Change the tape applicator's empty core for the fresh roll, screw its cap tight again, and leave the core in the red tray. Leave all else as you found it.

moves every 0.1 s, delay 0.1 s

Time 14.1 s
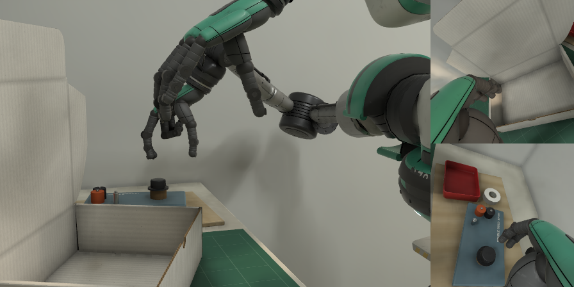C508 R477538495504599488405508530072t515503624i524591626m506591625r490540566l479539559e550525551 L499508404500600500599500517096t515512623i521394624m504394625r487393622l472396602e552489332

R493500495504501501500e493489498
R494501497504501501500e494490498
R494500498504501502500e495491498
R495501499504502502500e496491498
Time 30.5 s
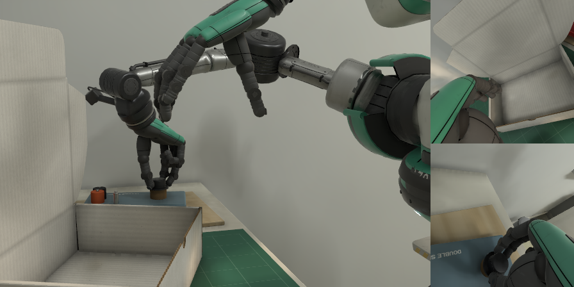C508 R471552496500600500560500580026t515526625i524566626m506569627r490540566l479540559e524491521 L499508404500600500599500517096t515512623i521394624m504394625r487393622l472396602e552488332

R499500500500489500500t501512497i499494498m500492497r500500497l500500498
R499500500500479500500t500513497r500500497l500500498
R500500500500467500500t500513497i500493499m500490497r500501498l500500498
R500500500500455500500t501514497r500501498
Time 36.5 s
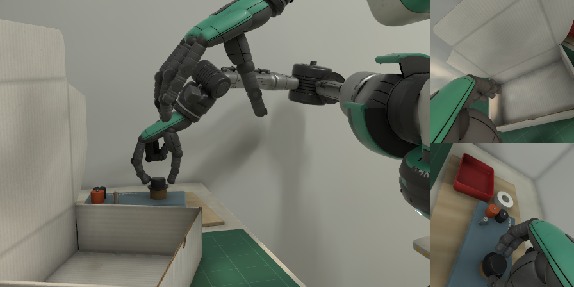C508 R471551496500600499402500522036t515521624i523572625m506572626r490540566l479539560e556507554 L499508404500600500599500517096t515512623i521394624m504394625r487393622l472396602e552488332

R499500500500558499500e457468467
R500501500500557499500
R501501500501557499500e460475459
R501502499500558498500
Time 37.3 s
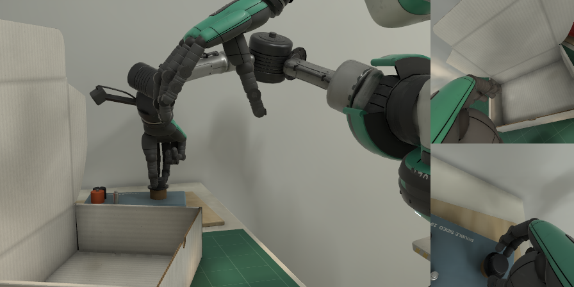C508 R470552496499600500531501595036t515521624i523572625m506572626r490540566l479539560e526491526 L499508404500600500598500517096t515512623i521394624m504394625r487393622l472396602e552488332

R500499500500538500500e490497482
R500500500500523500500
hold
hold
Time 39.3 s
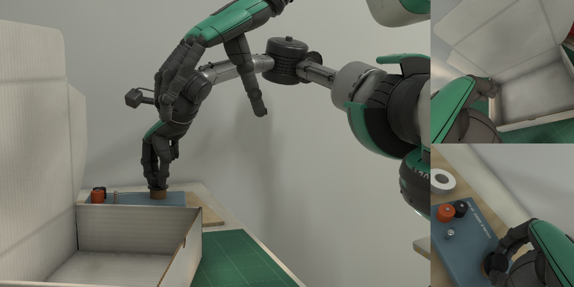C508 R471552496499600500438500579020t516529624i523565625m504564625r490541558l479540553e538493540 L499508404500600500599500517096t515512623i521394624m504394625r487393622l472396602e552488332

R499501502500444500500r499501499l500501498
R500501502500443500500
R500502502500443500500
R500502502500443500500t501534485i499483494r500501499
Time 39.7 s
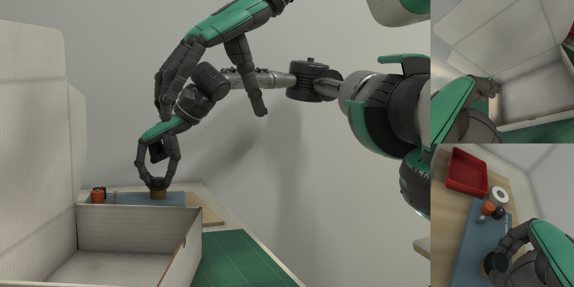C508 R471552496500600501400500503020t516530624i523566625m504564625r490542557l478541551e557508555 L499508404500600500599500517096t515512623i521394624m504394625r487393622l472396602e552488332

R499502501500444499500
R499502501500444499500
R500503501500443499500
R500503501500443499500
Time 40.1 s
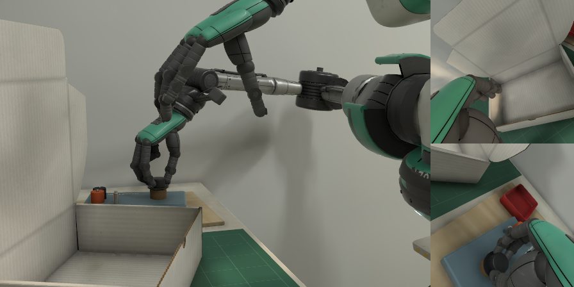C508 R471552496499600501427500432020t515530624i525565625m505565625r490542556l478541551e559511556 L499508404500600500598500517096t515512623i521394624m504394625r487393622l472396602e552488332

R500502500500443499500
R500502500500443499500
R500502500500443498500
R500502499500442498500
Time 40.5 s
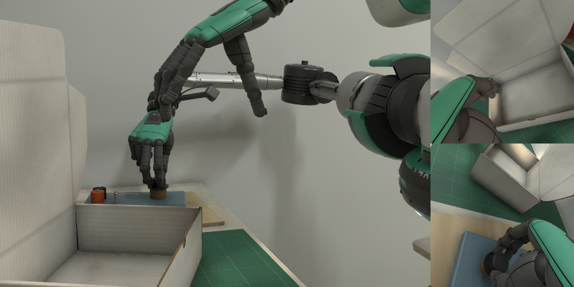C508 R471552497498600501486500401020t514530624i525565625m505565625r490542556l478541551e551507552 L499508404500600500598500517096t515512623i521394624m504394625r487393622l472396602e552488332

R500502499500442499500
R500502499500442499500
R501501499500443499500
R501501499501443499500
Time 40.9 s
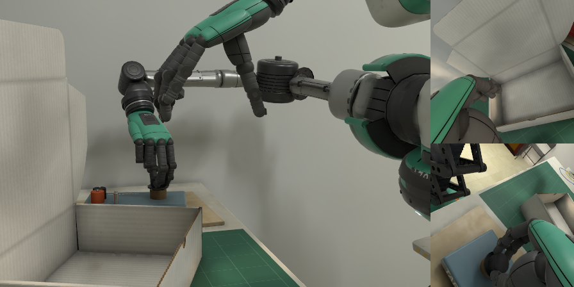C508 R470552497498600499567501426020t514530624i525564625m505565625r490542556l478541551e530504536 L499508404500600500598500517096t515512623i521394624m504394625r487393622l472396602e552488332

R501501498501443499500
R501501497501442499500
R501501498501446499500
R501500499501456499500
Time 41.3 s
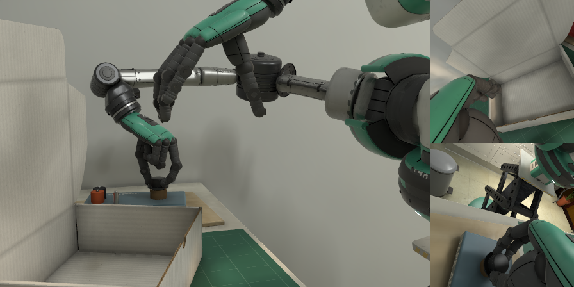C508 R470552497499600498599501486020t514529624i525564624m505564624r490542556l478541551e523502526 L499508404500600500599500517096t515512623i521394624m504394625r487393622l472396602e552488332

R501500499501469499500
R501500499500484499500
hold
hold
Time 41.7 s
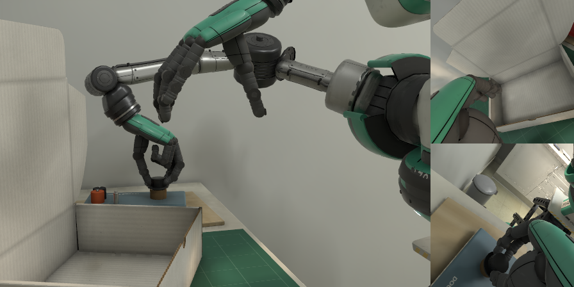C508 R470552497500600498598500522020t514529624i525564624m505564625r490542556l478541551e521493518 L499508404500600500599500517096t515512623i521394624m504394625r487393622l472396602e552488332

Rt504535484i496484494m501485494r500501500
R501499500500500500500t503530487i497486495m501487495
R501498499501502500500t501513496i499494498m500494498
R502497499502506500500t500499500i501500500m499500500r500499500e499493495
R501497498502518500500i501501500m499501500
R501497499501531500500t500499500i500502500m500502500
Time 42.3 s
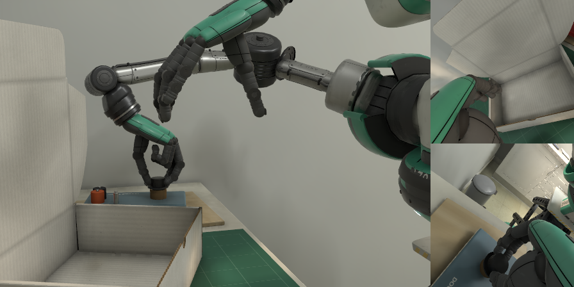C508 R471551497500600500599500517024t514526624i525565625m505565625r490542556l478541551e522492518 L499508404500600500598500517096t515512623i521394624m504394625r487393622l472396602e552488332

R501498500500544500500i500502500m500502500e505516520 Le500500500
R501499501500552500500t500497500i500504500m500504500
R500500502500556500500t501495500i500505501m500504500r500499502l501498502
R500499501500557500500t502495500i499503501m501504500r500499506l500498505
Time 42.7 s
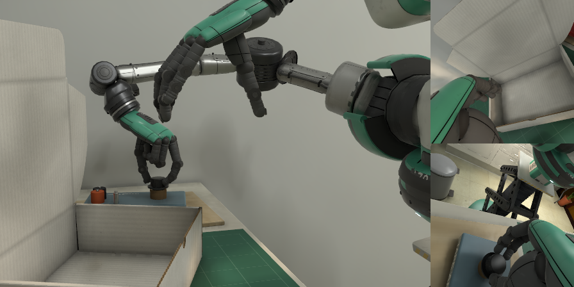C508 R471551496500600501594500466028t514525624i525568625m505568625r490542556l478541551e523496524 L499508404500600500599500517096t515512623i521394624m504394625r487393622l472396602e552488332

R501499500500557501500t501498500i499501500r500499505l500499504e532514544
R501499500499557501500m501501500l500500503
R501499501499558501500t500501500r500500502l500501503
R500499501499558501500r500500502
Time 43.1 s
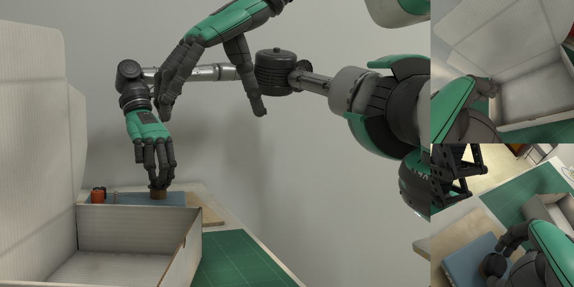C508 R471551496500600502544501410036t515521624i524571625m506572625r490541561l478540555e535500540 L499508404500600500599500517096t515512623i521394624m504394625r487393622l472396602e552488332

R500498500500557501500r500500502l500500502e546512531
R500498500500557501500r500500502
R501498500500556502500r500500502l501500501
R501500500500555502500r500500502l501500501
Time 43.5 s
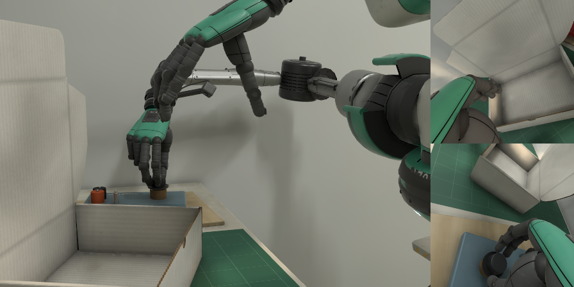C508 R471551497501600501458502409035t515521624i524571625m506572625r490541564l478540558e555507554 L499508404500600500599500517096t515512623i521394624m504394625r487393622l472396602e552488332

R500499499500554501500
R500499499499555501500l500499501
R500499499499555501500
R500499499500556501500
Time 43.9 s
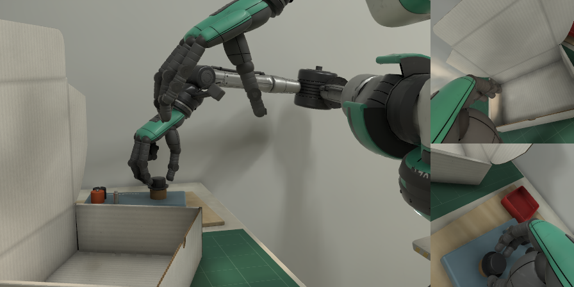C508 R471551496501600500408501462035t515521624i524571625m506572625r490541566l479539559e560510556 L499508404500600500598500517096t515512623i521394624m504394625r487393622l472396602e552488332

R499499499500557500500
R499500499501558500500e467472482
R500501499501558500500
R500500500501557500500
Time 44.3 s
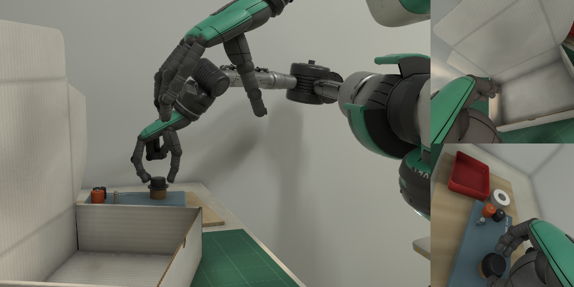C508 R471551496501600499404501528035t515521624i524571625m506572625r490541566l478539560e553505553 L499508404500600500598500517096t515512623i521394624m504394625r487393622l472396602e552488332

R500501500501557500500e458474464
R500501500501557499500e460475460
R500501500501558499500
R501501499500558499500e467490461
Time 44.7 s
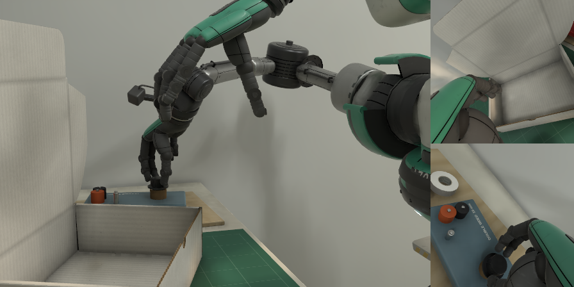C508 R471551496500600500460500592035t515521624i524571625m506572625r490541566l478539560e534493536 L499508404500600500599500517096t515512623i521394624m504394625r487393622l472396602e552488332

R501501499500558499500e472494464
R501501500500557499500e478492466
R501500500500550499500e484493472
R500500500500540500500e489495479
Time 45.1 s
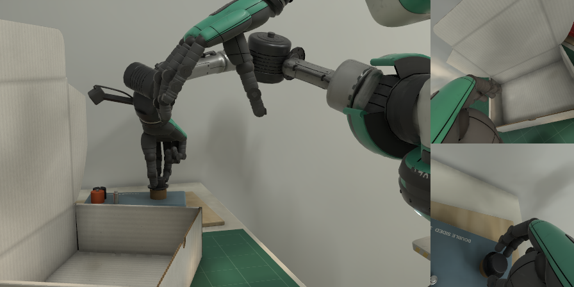C508 R471551496500600500528500596035t515521624i524571625m506572625r490541566l478539560e526491526 L499508404500600500598500517096t515512623i521394624m504394625r487393622l472396602e552488332

R500499500500526500500
R500500500500512500500
R501500500500503500500
hold
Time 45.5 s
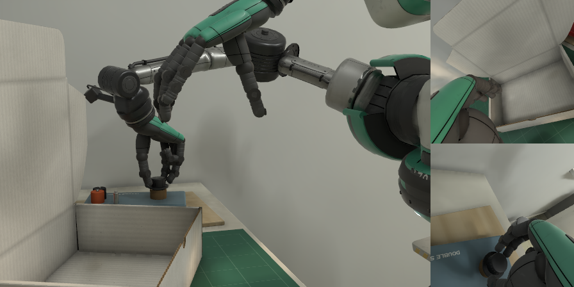C508 R471551496500600500563500577035t515521624i524571625m506572625r490541566l478539560e523490520 L499508404500600500598500517096t515512623i521394624m504394625r487393622l472396602e552488332

hold
R500499500500499500500t500503500i500498500m500497500
R500500501500497500500t500509500i500492500m500491500
R500500501500495500500t500501500i500499500m500499500
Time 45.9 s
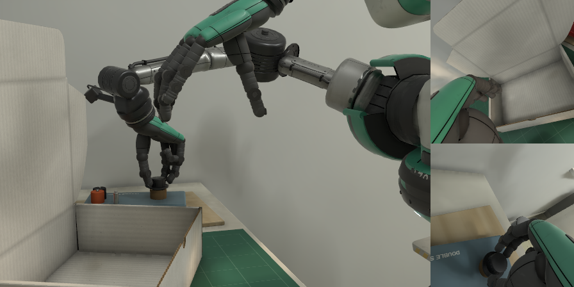C508 R471551496500600501563499578032t515523624i524570625m506570625r490541566l478539560e523490520 L499508404500600500599500517096t515512623i521394624m504394625r487393622l472396602e552488332

R500500501500494500500t501511498i499495499m500495498r500500499l501500499
R500500500500491500500t502524492i498490497m500490496r500500497l501500497
R500500500500481500500t504536485i498483495m499484493
R500500501500470500500r500500497l501500497
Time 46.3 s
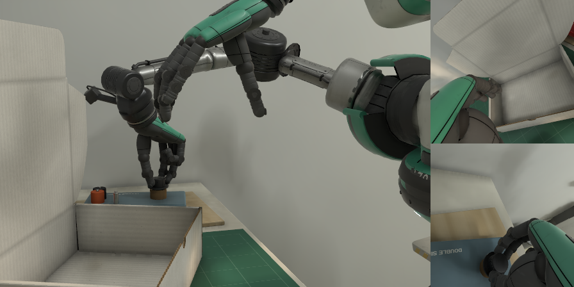C508 R470551496500600500554499584022t516529624i523566625m506566624r490541564l479539558e524490521 L499508404500600500598500517096t515512623i521394624m504394625r487393622l472396602e552488332

R501499501500457500500t503534485i498483494m500483493r500500497
R501499501500448500500r500500497l500500498
R500500501500444500500r500500497l500500498
R500500501500444500500
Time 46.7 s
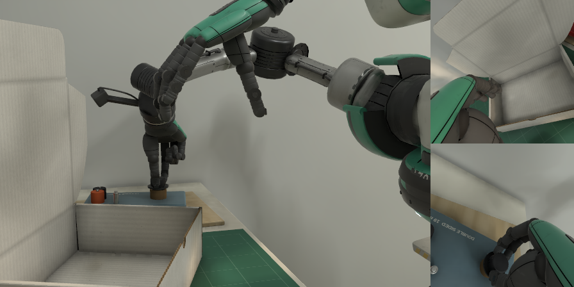C508 R471552496500600500486500599021t515529624i524565624m506565624r490540560l479539554e531489531 L499508404500600500599500517096t515512623i521394624m504394625r487393622l472396602e552488332

R500500502500444500500i497484495m499484493r500501497l500501498
R500500502500443500500
R500501502500443500500
R500501502500443500500r499501499l500501499
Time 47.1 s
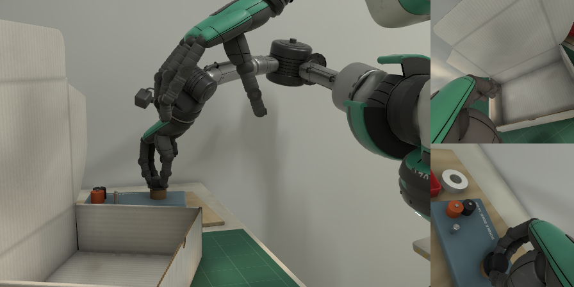C508 R471552496501600501421500561021t516529624i524565625m505565624r491541557l479540552e545497547 L499508404500600500599500517096t515512623i521394624m504394625r487393622l472396602e552488332

R500501502500443500500
R500501502500443499500
R500502502500444499500i497483494r500501499l500501499
R500502501500444499500
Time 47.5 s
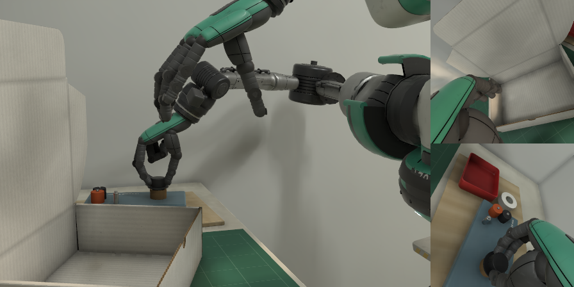C508 R471552496501600502401501487021t516529624i524565625m505565624r490542557l478541552e558509556 L499508404500600500599500517096t515512623i521394624m504394625r487393622l472396602e552488332

R500502501499443499500
R500503501499443498500
R500503501499443498500
R500502501500443499500
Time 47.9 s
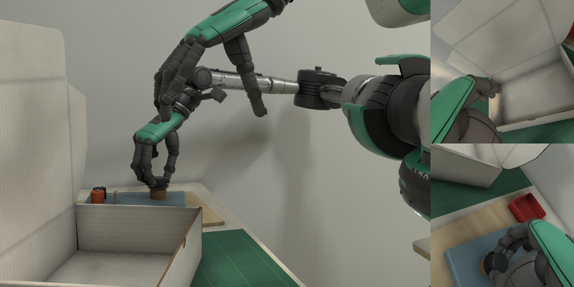C508 R471552496500600502438501421021t516529624i523565625m505565624r490543556l478542551e557509555 L499508404500600500598500517096t515512623i521394624m504394625r487393622l472396602e552488332

R500502501499443499500
R500502500500443498500
R500502500500443498500
R500502499500443498500
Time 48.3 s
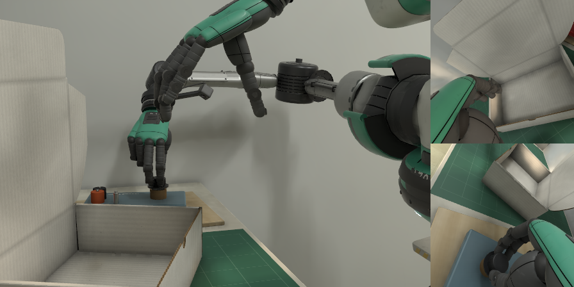C508 R471551497499600501511501401021t516529624i523565625m505565624r490543556l478542551e543505547 L499508404500600500598500517096t515512623i521394624m504394625r487393622l472396602e552488332

R501502499500442498500t502534485
R501502499500442499500
R501501499500443499500
R501501499500443498500
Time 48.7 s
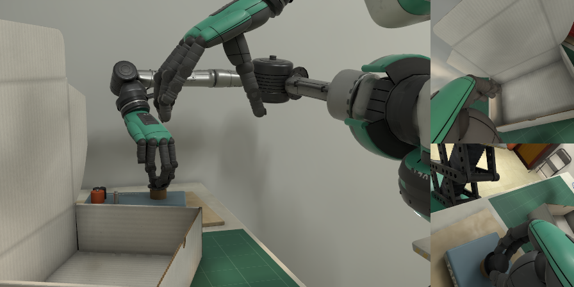C508 R470551497499600499572501430021t515529624i523565625m505565624r490543556l478542551e531504536 L499508404500600500599500517096t515512623i521394624m504394625r487393622l472396602e552488332

R501502498500442498500
R501501498500444498500
R501500499500454499500
R501500499500466499500
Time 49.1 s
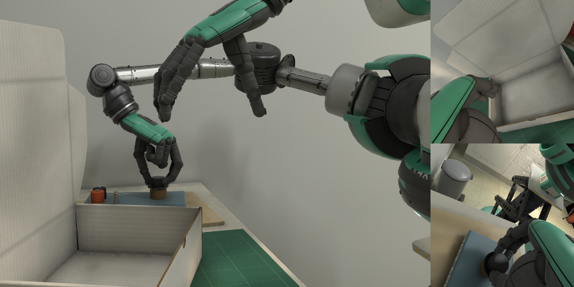C508 R470551497501600499600499499021t515529624i523565625m505564624r490543556l478542551e522497522 L499508404500600500599500517096t515512623i521394624m504394625r487393622l472396602e552488332

R501500499500481499500
hold
hold
hold
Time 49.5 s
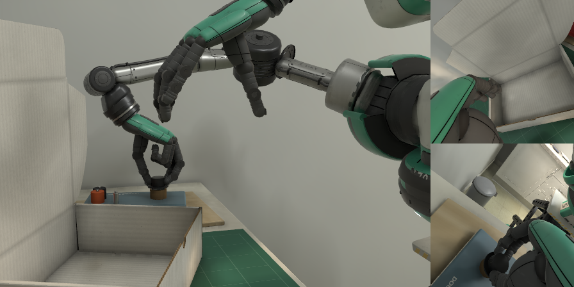C508 R470551497501600499597499523021t515529624i523565625m505565624r490543556l478542551e521492517 L499508404500600500599500517096t515512623i521394624m504394625r487393622l472396602e552488332

R501498499501503501500t501525491i499488496m500489496
R502496499502508501500t500507498i500497499m500497499e501495499
R502496499501521501500t500499500i500501500m500501500e502502506
R501497499501534500500t501499500i499502500e503512513
R501498500500546500500t501499500i499502500m500502500
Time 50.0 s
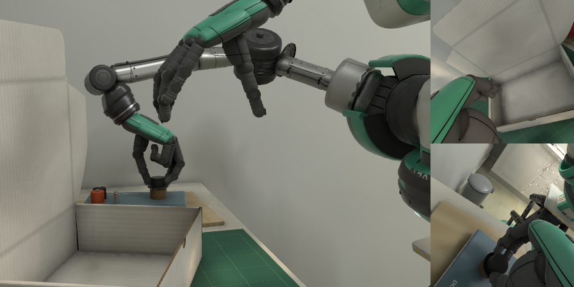C508 R470551496500600500600500504025t514526624i524567625m505566625r490543556l478542551e522493519 L499508404500600500599500517096t515512623i521394624m504394625r487393622l472396602e552488332

R501499501500553500500t501499500i499502500m500502500
R501500501500556501500t501495500i500505500m500505500r500499502l500499501
R501500501499557501500t501495500m501504500r500499504l501498503e527513542
R501499501499558501500t500497500i500502500r500499503l501498506
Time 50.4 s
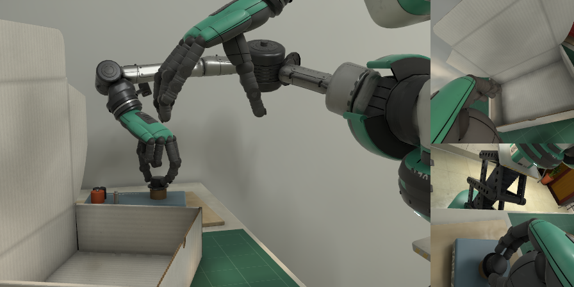C508 R471550496500600501579501438032t515523624i523571625m505570625r490542557l478541552e529497532 L499508404500600500599500517096t515512623i521394624m504394625r487393622l472396602e552488332

R500499501499558500500r500499506l500500504
R500497500499557501500t500501500m501501500l500500502
R501499500500557501500r500499505l500500502
R501499500500558501500r500500502
